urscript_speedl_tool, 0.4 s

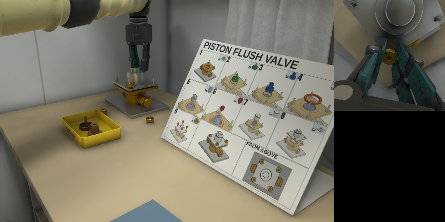R -97 313 1180, 0 100 0, -95 0 31, 21. Camera 437, 0 38 92, 100 0 0

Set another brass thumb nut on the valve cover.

speedl(in_tool([0.002, -0.001, 0.020, 0.00, 0.00, 0.00]), a=5)
rq_move(227)
